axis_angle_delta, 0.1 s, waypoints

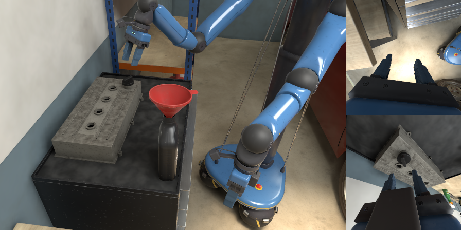R 710 -261 195, 38 -3 -92, -13 99 -9, 45. L 738 346 7, 12 -3 -99, -91 -39 -10, 58. Camera 1195 599 675, -51 -61 -61, -78 62 3

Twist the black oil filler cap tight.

done
